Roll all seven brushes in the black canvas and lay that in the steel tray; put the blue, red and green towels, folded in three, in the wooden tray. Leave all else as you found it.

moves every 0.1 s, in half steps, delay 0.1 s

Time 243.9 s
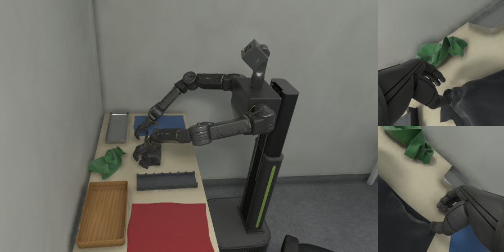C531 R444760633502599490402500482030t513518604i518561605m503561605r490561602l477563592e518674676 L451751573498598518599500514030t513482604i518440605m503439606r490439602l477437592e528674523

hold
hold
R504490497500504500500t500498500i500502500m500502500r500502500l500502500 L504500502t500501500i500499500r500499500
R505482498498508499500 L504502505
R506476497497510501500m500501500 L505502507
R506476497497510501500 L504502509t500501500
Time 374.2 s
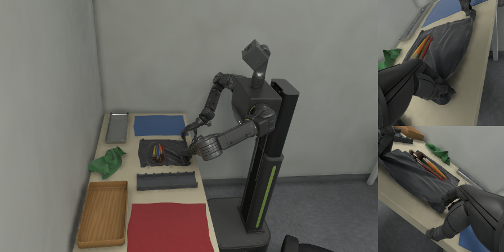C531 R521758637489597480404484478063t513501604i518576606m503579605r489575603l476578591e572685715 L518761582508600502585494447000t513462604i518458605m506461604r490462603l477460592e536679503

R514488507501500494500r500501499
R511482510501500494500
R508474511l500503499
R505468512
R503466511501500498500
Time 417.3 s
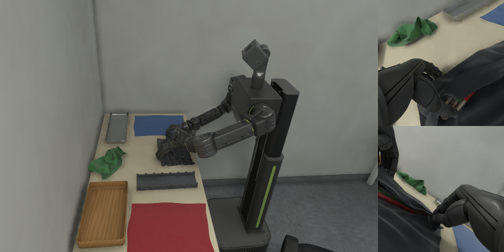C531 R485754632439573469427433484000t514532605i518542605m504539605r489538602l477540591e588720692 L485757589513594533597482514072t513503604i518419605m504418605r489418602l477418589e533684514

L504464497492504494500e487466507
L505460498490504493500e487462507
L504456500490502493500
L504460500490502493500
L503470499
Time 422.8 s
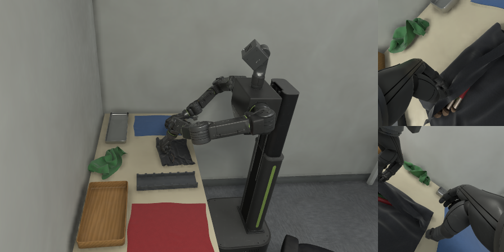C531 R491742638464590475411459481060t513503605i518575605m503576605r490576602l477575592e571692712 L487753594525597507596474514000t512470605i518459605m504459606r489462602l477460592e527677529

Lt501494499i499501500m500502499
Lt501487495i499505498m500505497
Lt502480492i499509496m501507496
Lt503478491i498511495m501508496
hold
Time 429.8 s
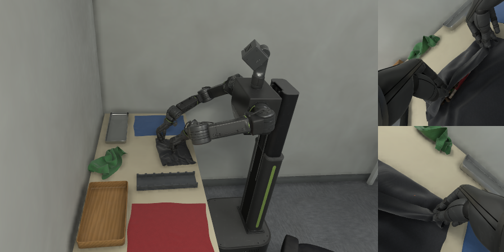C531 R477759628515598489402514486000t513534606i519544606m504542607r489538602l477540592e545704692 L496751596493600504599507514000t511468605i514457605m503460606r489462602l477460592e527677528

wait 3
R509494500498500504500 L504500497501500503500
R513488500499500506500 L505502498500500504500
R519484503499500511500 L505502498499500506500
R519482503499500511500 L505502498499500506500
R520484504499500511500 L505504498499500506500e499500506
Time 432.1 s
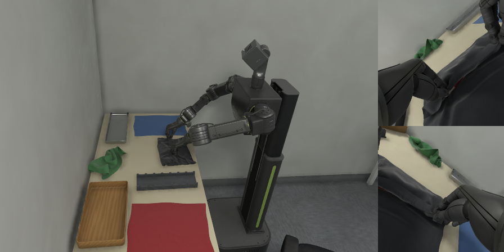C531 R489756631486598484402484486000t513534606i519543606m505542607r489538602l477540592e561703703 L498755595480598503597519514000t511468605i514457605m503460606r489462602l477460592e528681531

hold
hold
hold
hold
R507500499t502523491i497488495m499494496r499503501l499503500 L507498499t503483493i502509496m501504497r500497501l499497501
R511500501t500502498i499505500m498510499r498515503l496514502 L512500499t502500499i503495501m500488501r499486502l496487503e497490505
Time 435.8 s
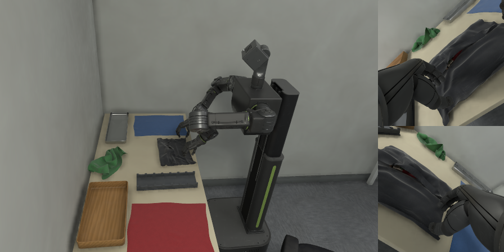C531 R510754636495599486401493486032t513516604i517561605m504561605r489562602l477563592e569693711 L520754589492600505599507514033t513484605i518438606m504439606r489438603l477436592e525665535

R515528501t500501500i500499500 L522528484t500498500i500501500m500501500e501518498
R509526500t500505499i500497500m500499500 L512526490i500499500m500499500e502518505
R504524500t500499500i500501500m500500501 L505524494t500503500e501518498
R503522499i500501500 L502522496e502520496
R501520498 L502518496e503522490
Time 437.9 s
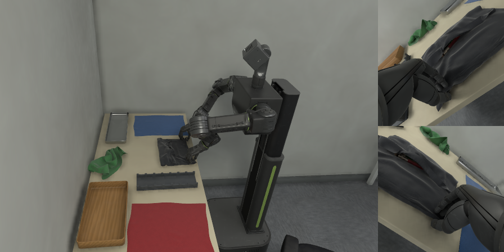C531 R513761637497599485401495486013t513523604i517547605m504549605r489544602l477549592e571695710 L524761586494600505599505514009t513475605i518454606m504453606r489456602l477452592e526672534

Rt500506500i500495500m500496500r500495500l500495500 L499506497t500492499i500507498m500506499r500505500l500505500
Rt500506500i500494499m500496500l500495500 Lm500505500l500505500
Rt500506500i500494498m500496500l500495500 Lt500493499m500504500l500504500
Rt500507500m500496501 Lt499493499m500503500
Rt500507499m500496500 Lt499493499
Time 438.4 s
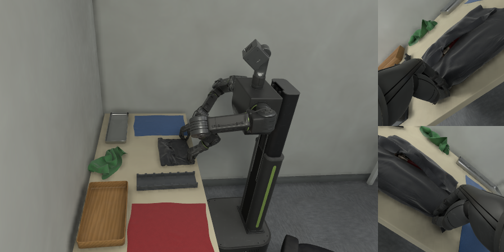C531 R513761637497599485401495486001t513528605i518540605m504544605r489538602l477541592e571695710 L524761586494600505599505514000t513470605i518459605m504460605r489462602l476459592e526672534

Rt500508499m500495500 Lt499492499
Ri499500500m500499500 Lt499491499
Rt501514496i499496499m500498499 Lt499490499i499499501
R503506499t502523491i499490496m500495497 Lt500489497i499502500m500503499
Rt503528487i499486494m500493497 Lt501480492i499508496m500506497
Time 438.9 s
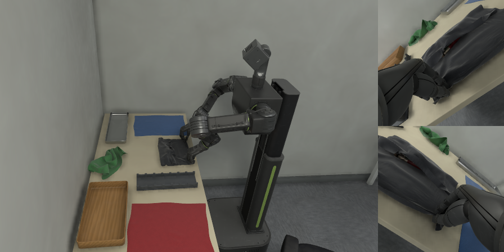C531 R513761637496599485401494486000t513531606i517543606m504541605r489538602l477540592e571695710 L524761586494600505599505514000t513468606i518457606m504460606r489462602l477460592e526672534

Lt502470488i498515494m501508496
Ri498485493m501494497 Lt503469487i498515493
Lt502471487
Lt502472487i497517492
hold
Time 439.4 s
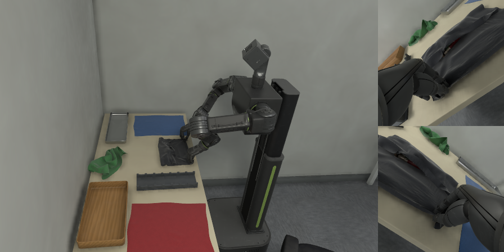C531 R513761637496599485401494486000t513532605i518543606m503540605r489538602l477540592e571695710 L523761586494600505599505514000t514463605i518456606m503464604r489462602l477460592e526672534

hold
hold
hold
hold
R500498500 L501498498
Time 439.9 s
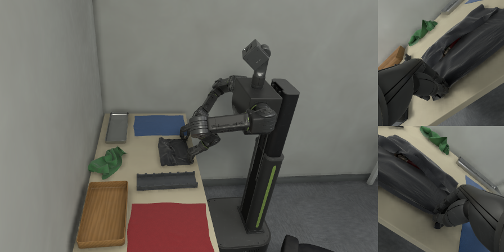C531 R513761637496599486401494486000t513533605i518543606m503540605r489538602l477540592e571695710 L523761586494600505599506514000t513463605i518456606m503464604r489462602l477460592e526672534

R498490499 L499490497
R496482498 L497482496
R495474497t502523490i498486494 L495474497
R495470497t501516494i498490496m500497499 L495470497
R493468496t501514495i499491497 L492470498e497470494
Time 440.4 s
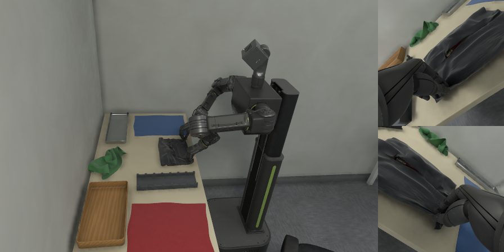C531 R512758637497599485401495486000t513533605i518543606m503540605r489538602l477540592e570694711 L522758586494600505599505514000t513463605i518456606m503464605r489462602l477460592e526670533

R490470497 L490470497
R490472497 L490474497
L494482499
R499490497 L498492499
hold
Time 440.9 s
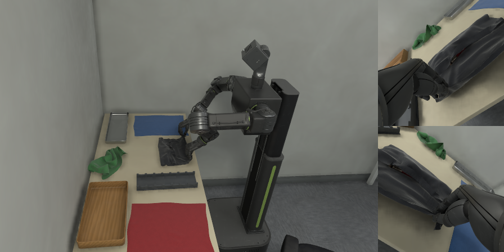C531 R509753637497599485401495486000t513532605i519543606m503539605r489538602l477540592e568692711 L520753586494600505599505514000t513463605i518456606m503464605r489462602l477460592e525665531

R503498499 L501498498
hold
R501498498 L501498498
R495490497 L495490497
R486480497 L487478495
R480472496 L480470494
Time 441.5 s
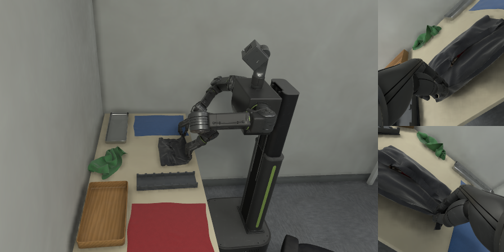C531 R509752636497599485401495486000t513532605i519543606m503539605r489538602l477540592e568692711 L519752586494600505599505514000t513463605i518456606m503464605r489462602l477460592e525664531

R476468494e489498499 L476468494e502466488
R476468494e480494494 L473468495
R473470495 L473468495
R471472494 L471470494
R470474493 L469470495
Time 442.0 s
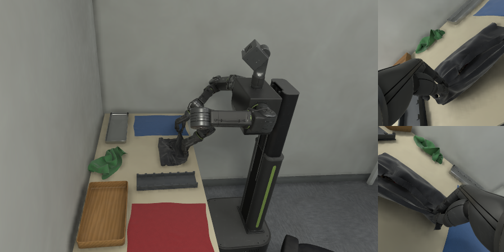C531 R503745636497599486401495486000t513532605i519543606m503539605r489538602l477540592e565691711 L514745585494600505599505514000t513463605i518456606m503464605r489462602l477460592e526657528

R470476493 L467472494
R469478495 L467476494
R467480494 L465480493e504478488
R465484493 L463482494
R465488493 L463484494e504496484
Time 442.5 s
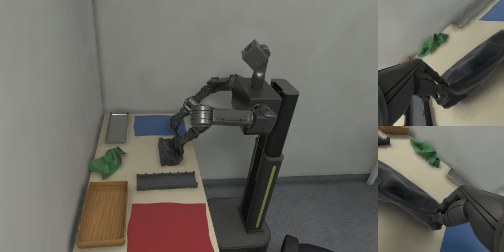C531 R495741635497599485401495486000t513532605i519543606m503539605r489538602l477540592e561692709 L505740583494600505599505514000t513463605i518456606m503464605r489462602l477460592e527652525

R467488494 L463486492e504510475
R467490494 L463490492e504516475
R467492494 L463494492e502508488
R467496494 L465496493e502514488
R467498494 L465496493e503524481
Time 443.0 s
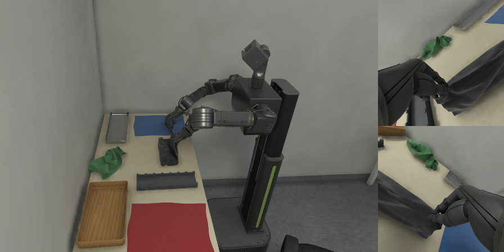C531 R487739633497599486401495486000t513532605i519543606m503539605r489538602l477540592e556694706 L497737582494600505599505514000t513463605i518456606m503464605r489462602l477460592e527652521

R469498495 L467498494
R471496494 L470496493
R482496495 L480498494
hold
hold
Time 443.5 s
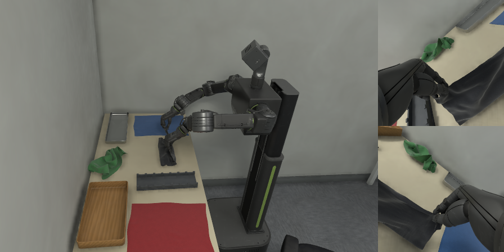C531 R481739632497599485401495486000t513532605i519543606m503539605r489538602l477540592e553697702 L490737581494600505599505514000t513463605i518456606m503464605r489462602l477460592e528655518

L503498499
hold
hold
R495502497 L495502497
R484504496 L484504496
R475508496 L475508496
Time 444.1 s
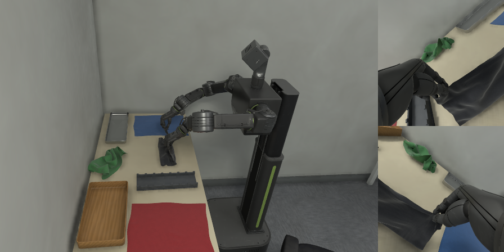C531 R481739632497599485401495486000t513532605i519543606m503539605r489538602l477540592e552697702 L490737581494600505599506514000t513463605i518456606m503464605r489462602l477460592e528655518

R471510496 L471508496e500526496
R470510493 L469510495e500532491
R471510494 L470510493
R471510494 L471510491
R473512495 L472512492
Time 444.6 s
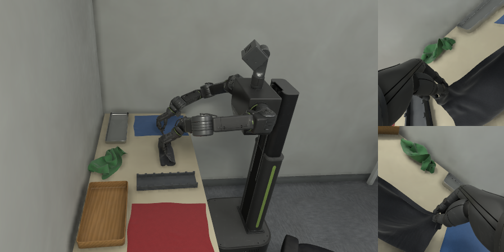C531 R474741631497599485401495486000t513532605i519543606m503539605r489538602l477540592e549699698 L483739581494600505599505514000t513463605i518456606m503464605r489462602l477460592e528660518

R473512495 L473512495
R475512496 L475512496
R478510495 L478510495e500526504
R480510496 L480510496e501528498
R480512496e485506485 L480512494e502526501
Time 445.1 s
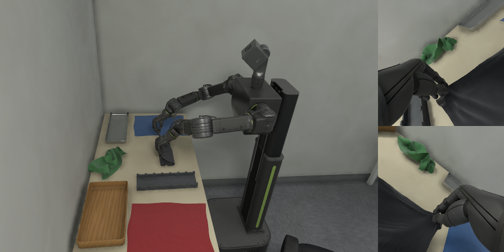C531 R468744631497599485401495486000t513532605i519543606m503539605r489538602l477540592e546701694 L477742580494600505599505514000t513463605i518456606m503464605r489462602l477460592e528663518

R482514495 L482512495e499520506
R481510497 L481510497
R484512496 L484512496
R484512496 L484510496
R487512495 L484510496
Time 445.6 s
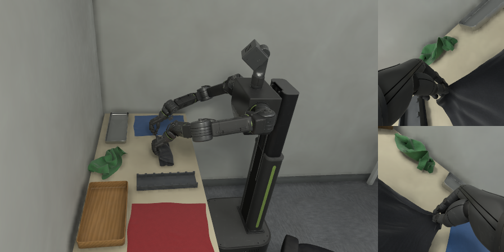C531 R463747630497599485401495486000t513532605i519543606m503539605r489538602l477540592e544702691 L472745579494600505599505514000t513463605i518456606m503464605r489462602l477460592e528667519

R486512497 L487510495
R488510496 L488510496
R488510496 L490510497
R490510497 L490510497
R489512499 L490510497
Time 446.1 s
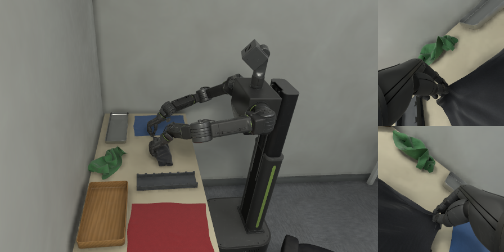C531 R460750629497599485401495486000t513532605i519543606m503539605r489538602l477540592e542703689 L468748578494600505599505514000t513463605i518456606m503464605r489462602l477460592e528669521

R490512497 L490510497
R493508496 L494506499
L496502498
hold
hold
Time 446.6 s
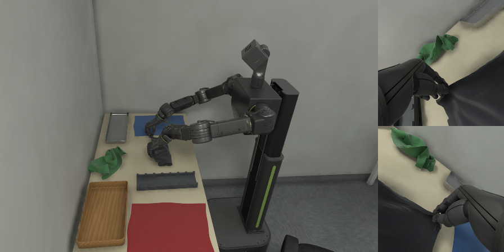C531 R457753629497599485401495486000t513532605i519543606m503539605r489538602l477540592e541704687 L466750578494600505599505514000t513463605i518456606m503464605r489462602l477460592e528671522

hold
R498500499 L497500496
R494502499 L493504496
R490504497 L488504496
R490504497 L488504498
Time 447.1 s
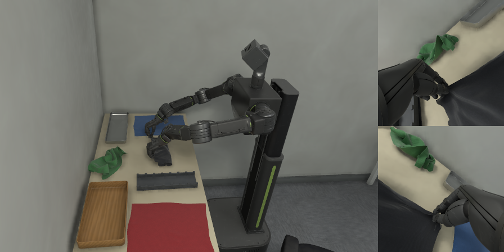C531 R457753629497599485401495486000t513532605i519543606m503539605r489538602l477540592e540704686 L465750578494600505599505514000t513463605i518456606m503464605r489462602l477460592e528672522

R490504497 L488504498
R490502497501500503500 L488504496
R490502497 L490506497499500502500
R490502497 L488506496
R488502496 L488506496
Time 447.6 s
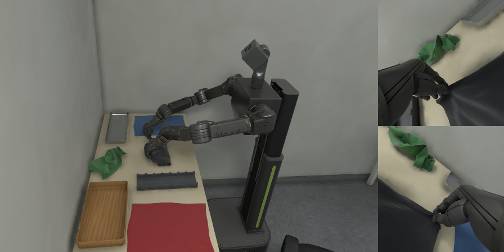C531 R454754629496599486401494486000t513532605i519543606m503539605r489538602l477540592e539705684 L462752577494600504599506514000t513463605i518456606m503464605r489462602l477460592e527673524

R488502496 L488504496
R490504497 L488504496501500503500
R492504498 L488502496
R492504498499500502500 L488504498
R490502497 L490504497
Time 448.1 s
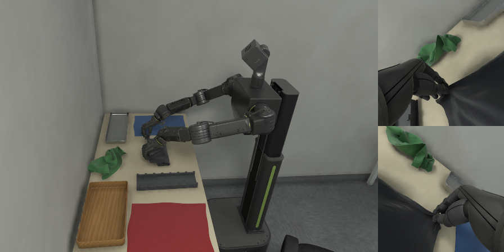C531 R451756628496599486401494486000t513532605i519543606m503539605r489538602l477540592e538705682 L459753577492600505599507514000t513463605i518456606m503464605r489462602l477460592e527675525

L495502497
hold
L501498498
hold
hold
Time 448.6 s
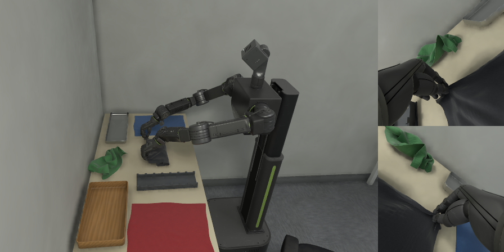C531 R450756628495599485401493486000t513532605i519543606m503539605r489538602l477540592e537705681 L457753577492600505599507514000t513463605i518456606m503464605r489462602l477460592e527675526

hold
hold
R496498498t500512496i499494498m501500500r500503501l499502501
R495496497t499494501i500511502m500517504r498519505l495513503
R490496497501500498500t499469501i500531503m499535504r497539504l496537499
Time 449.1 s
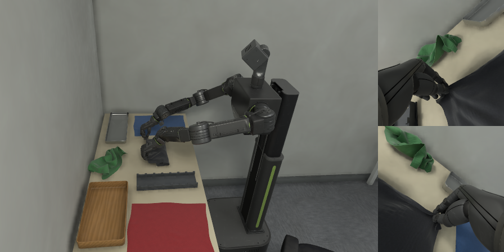C531 R449756628495599485401493486000t513532605i519543606m503540605r489540603l476541593e537705681 L457753577492600505599507514000t513463605i518456606m503464605r489462602l477460592e527675526

R490496497t500458498i501541500m500543500r499543499l501542494
R490496497t500465497i499533498r502528497
R491494495i499521495m501518496r503513497l503512495
R491490495r502508497l501506497
R494486495501500498500r501505498
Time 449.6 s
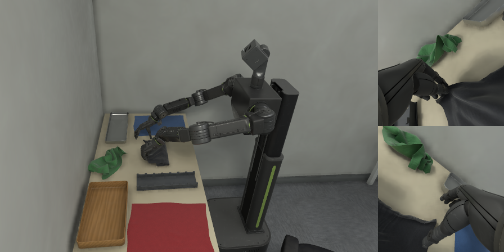C531 R447755628496599486401494486080t512491604i518586605m503587606r489586604l476585588e535705679 L457753577492600505599507514000t513463605i518456606m503464605r489462602l477460592e527675526

R496484495
R496482495
R498478495
R502474492
R506472489
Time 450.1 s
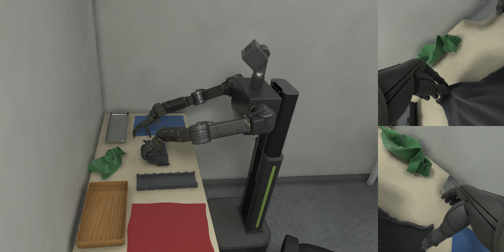C531 R445752627497599486401495486080t512489603i518589604m504589605r490590602l476588586e533703678 L457753577492600505599507514000t513463605i518456606m503464605r489462602l477460592e527675526

R508472489
R511472488
R513474489
hold
R507492495
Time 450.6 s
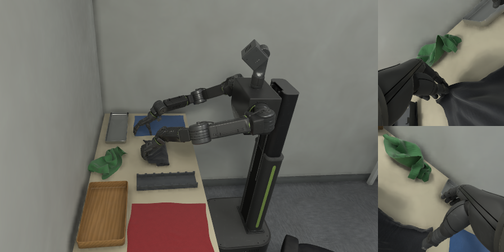C531 R447746625497599486401495486080t512489603i518589604m504589605r490590602l476588586e533702679 L457753577492600505599507514000t513463605i518456606m503464605r489462602l477460592e527675526

hold
hold
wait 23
R504498497
R516496490 L504500497506500501500e497498501
R533496481 L504500497511500501500e504500488
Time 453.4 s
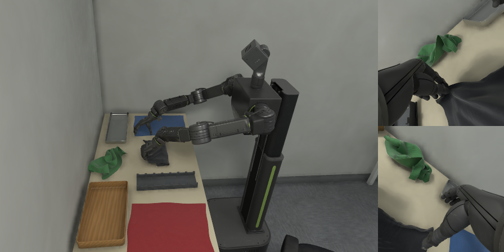C531 R448746624497599486401495486080t512489603i518589604m504589605r490590602l476588586e533702679 L457753577492600505599507514000t513463605i518456606m503464605r489462602l477460592e527675526

R548496473 L503500495517502502500
R558496467 L503500495520502504500
R565498466501500498500 L503500495523502503500
R566498465 L503500495523502503500
R562498463499500497500 L503500495521500502500
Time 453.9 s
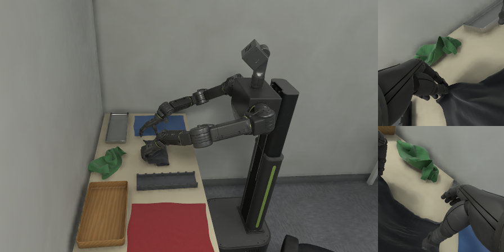C531 R459745618497599486401495486080t512489603i518589604m504589605r490590602l476588586e537705681 L457754577491598518599507514000t513463605i518456606m503464605r489462602l477460592e529677522

R557500460e507510499 L503502495519500503500
R553502455499500497500 L504502497516500504500
R546504452 L504502497512502502500
R540506449
R534506448501500498500 L503502499506500501500
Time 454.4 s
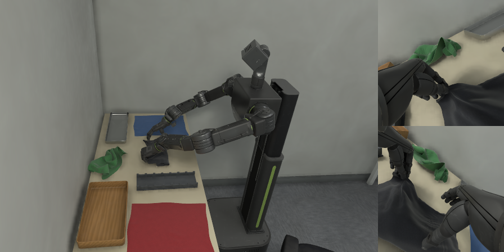C531 R470746609498599486401496486080t512489603i518589604m504589605r490590602l476588586e539708681 L458754576489595531599507514000t513463605i518456606m503464605r489462602l477460592e531680516

R530510450 L503502499
R529514454501498498500 L503504499504500502500
R522522466 L503504499
R514526478 L504506500
R507528490 L506506501
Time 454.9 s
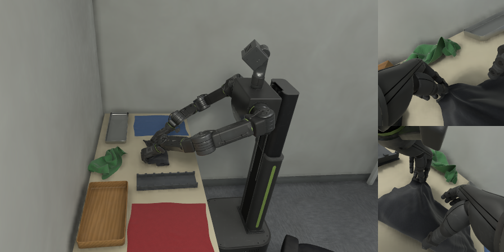C531 R476750599500599486401498486080t512489603i518589604m504589605r490590602l476588586e539712675 L458755576488594533599507514000t513463605i518456606m503464605r489462602l477460592e532681516

R505528496 L506506501
R503528499 L506506501e500498504
R503526499 L504506500
R503526499 L504504500
R503526499 L504506500
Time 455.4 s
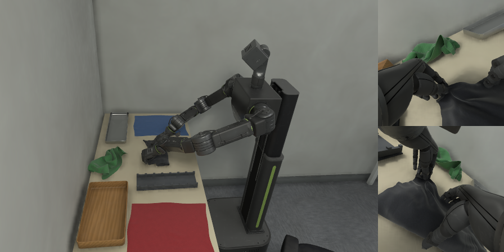C531 R477756598500599486401498486080t512489603i518589604m504589605r490590602l476588586e540714673 L458757577488594533599507514000t513463605i518456606m503464605r489462602l477460592e532682516

R501524498 L504506500
R501522498 L504504500
R503516499
hold
hold
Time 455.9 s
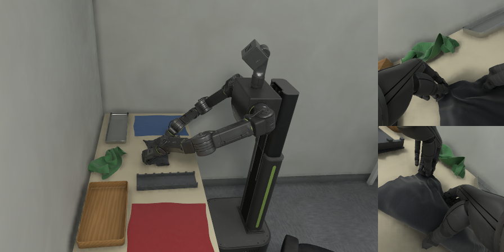C531 R477761598500599486401498486080t512489603i518589604m504589605r490590602l476588586e542716672 L459758577488594533599507514000t513463605i518456606m503464605r489462602l477460592e532683516

hold
R500498500
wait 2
Rt500510502i500490502m500495500r500495500l501496502 L498498499t502477490i499515494m501503498r500497501l499498501
Rt500515502i500484502m500490500r500489500l501492504 L496498500t500497498i500499500m500489502r499488502l496488503
Rt500515501i500485501m500488500r500488500l501490505 L492496498t500523501i502478501m500470502r499469502l499473502
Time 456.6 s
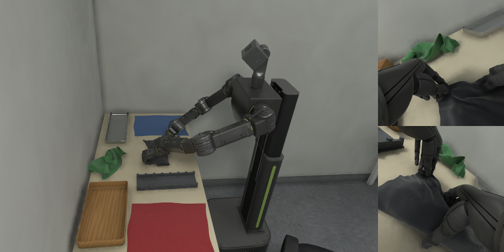C531 R477761598500599486401498486080t512491604i518587604m504588605r490588602l476586587e542716672 L459758577488594533599507514000t512463605i516455606m503463605r489461602l476460592e532683516

Rt500511500i500489500m500488500r500488500l500489503 L492496498t501532500i502473500m499463501r498466500l500470499
Rt500508500i500496500m500488500r500489500l500493502 L492494498t500534499i501478499m501473499r501480498
Rt500505500i500495500m500495500r500495500l500496500 L492494498t500518498i500486498m501486498r502491498
Rt500504500m500495500r500496500l500498500 L492490498m501495499r502495499l502494498
Rt500505500m500499500r500495500l500496500 L493488496r501496499
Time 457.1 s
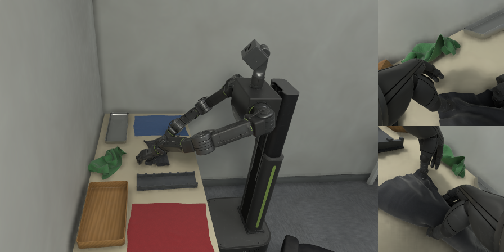C531 R477761598500599486401498486051t512507605i518571606m504571605r490571602l477572592e542716672 L456758576488594533599507514056t513495605i518428606m503426606r489428603l475427593e531682518

Rt501511499i499495500m500498500 L495484497
Rt501516498i499492499m500497499r500496500l500497500 L496482495
Rt501516498i500492499m500496499r500496500l500497500 L498480495
Rt500513498i500492499m500495499r500494500l499496500 L499478493
Rt500510499i500495500m500496500 L502476492
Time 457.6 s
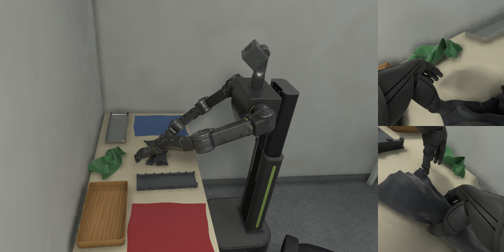C531 R477761598500599486401498486044t513512605i517567605m504569605r490568602l477567592e542716672 L455754576488594533599507514060t513497604i518424606m503424605r490424602l476423591e531680517

Rt500507499i500496500m500497500r500499499 L504474488
Rt500506499i500497500m500498500r500499499 L507472488
Rt500505500i500498500l500499500 L506472485e498474486
Rt500504500m500499500r500499500 L507472486e498474486
Ri500499500 L507476488
